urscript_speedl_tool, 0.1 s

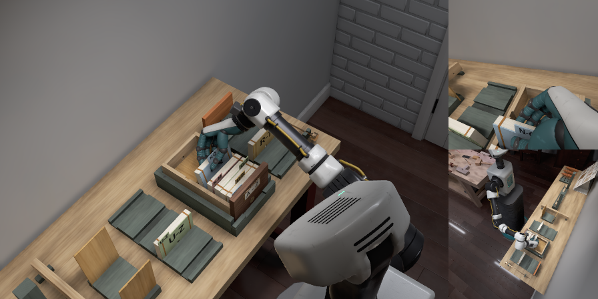R -107 1124 869, -29 71 -64, -85 13 52, 14, tips 16 31 124, 21 61 125, 3 59 126, -12 57 122, -28 56 110. Base. Camera 2123, -4 78 63, 100 6 0

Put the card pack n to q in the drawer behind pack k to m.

speedl(in_tool([-0.050, -0.008, 0.046, 0.00, 0.00, 0.00]), a=5)
rq_move(254)
set_thumb([0.000, 0.000, 0.000])
set_index([0.000, 0.000, 0.000])
set_middle([0.000, 0.000, 0.000])
set_ring([0.000, 0.000, 0.000])
set_little([0.000, 0.000, 0.000])
set_base([0.000, 0.000, 0.00])
